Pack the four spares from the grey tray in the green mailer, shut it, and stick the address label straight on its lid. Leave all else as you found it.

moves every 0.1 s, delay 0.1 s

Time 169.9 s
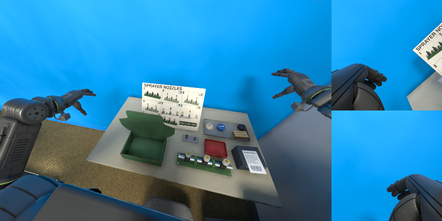C547 R617568346498571571498429571081t513490603i518589604m503590605r489590602l476588586e628549225 L410589342510591541479542412081t513510603i518411604m503411605r489410602l476412586e387598241

hold
hold
hold
hold
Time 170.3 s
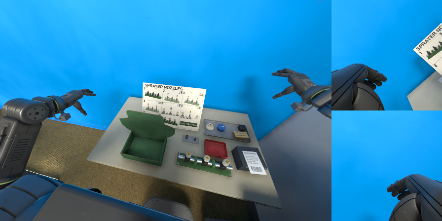C547 R618568347498571571498429571081t513490603i518589604m503590605r489590602l476588586e629549225 L411589343510591541479542412081t513510603i518411604m503411605r489410602l476412586e387598242

hold
hold
hold
hold
R500502499 L500502499
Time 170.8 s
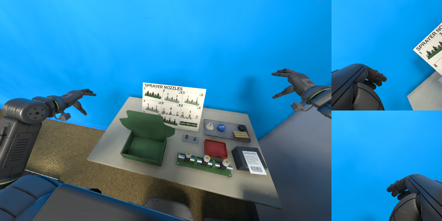C547 R617568347498571571498429571081t513490603i518589604m503590605r489590602l476588586e629549225 L411589343510591541479542412081t513510603i518411604m503411605r489410602l476412586e387598242

R500507499e500508501 L500507499e500508501
R500514499e500515501 L500514499e500515501
R500521499e500522501 L500522499e500522501
R499528499e500528501 L499528499e500527499
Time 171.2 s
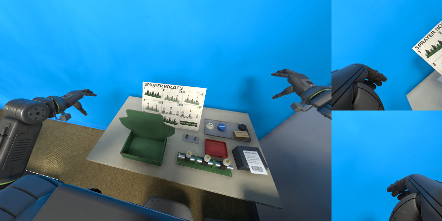C547 R618568347498571571498429571081t513490603i518589604m503590605r489590602l476588586e629549226 L411590343510591541479542412081t513510603i518411604m503410605r489410602l476412586e387597242

R499534499e500532501 L499534499e502531498
R499534499e500532501 L499534499e501531498
R500532499e500531500 L500532499e501530499
R500527499e500529500 L500528499e500528500
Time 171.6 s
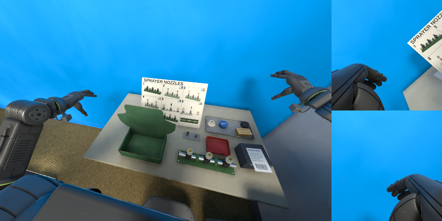C547 R617570347498571571498429571081t513490603i518589604m503590605r489590602l476588586e629549226 L411591343510591541479542412081t513510603i518411604m503410605r489410602l476412586e388597241

R500528499e500528500 L500527499e500528500
R500527498e500528500 L500526499e500527501
R500526499e500527500 L500526499e500527501
R500525499e500527500 L500526499e499527501
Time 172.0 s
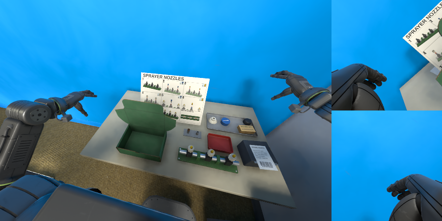C547 R618570347498571571498429571081t513490603i518589604m503590605r489590602l476588586e629550226 L411591343510591541479542412081t513510603i518411604m503411605r489410602l476412586e388597241

R500526499e500528501 L500527499e499528501
R499528499e500529500 L499528499e499529500
R499529499e500529500 L499529499e500529500
R499529499e500529500 L499529499e500529500
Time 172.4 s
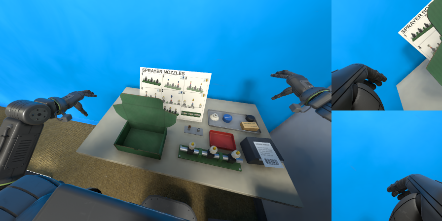C547 R618569347498571571498429571081t513490603i518589604m503590605r489590602l476588586e629549226 L411591343510591541479542412081t513510603i518411604m503410605r489410602l476412586e388597241

R500528499e500528500 L500528499e500529500
R500528499e500529500 L500528499e500529500
R500527499e500528500 L500527499e500528501
R500527499e500528500 L500527499e500528500
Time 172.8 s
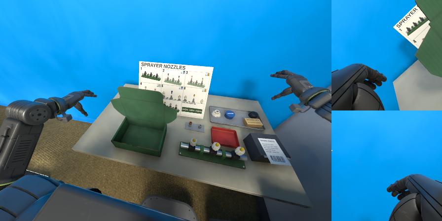C547 R618570347498571571498429571081t513490603i518589604m503590605r489590602l476588586e629549226 L411591343510591541479542412081t513510603i518411604m503411605r489410602l476412586e388597241

R500526499e500527500 L500526499e499527500
R500525499e500526500 L500525499e499527501
R500520499e500524500 L500521499e497525503
R499514499 L499514499e498519503
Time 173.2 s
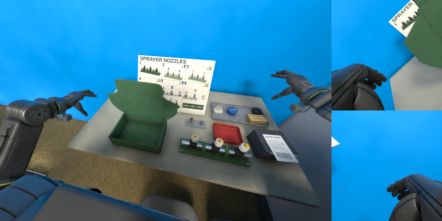C547 R618569347498571571498429571081t513490603i518589604m503590605r489590602l476588586e629550226 L411591343510591541479542412081t513510603i518411604m503411605r489410602l476412586e387598242

R499507499 Le498511502
hold
L500501499
hold
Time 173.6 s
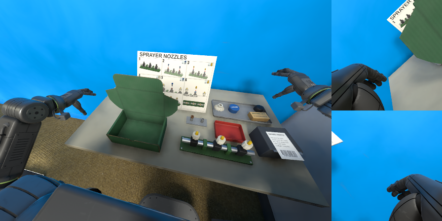C547 R617568347498571571498429571081t513490603i518589604m503590605r489590602l476588586e629549226 L411589343510591541479542412081t513510603i518411604m503411605r489410602l476412586e387597242

hold
R505508504494504502500t500504501i500496501m500496500r500496500l500497502
R511517510488509503500t500510501i500490501m500490500r500490500l500493504
R519528518479515505500t500508502i500496501m500496500r500494500l500496502
R525537523473520507500t500522502i500489502m500493500r500494500l500495502
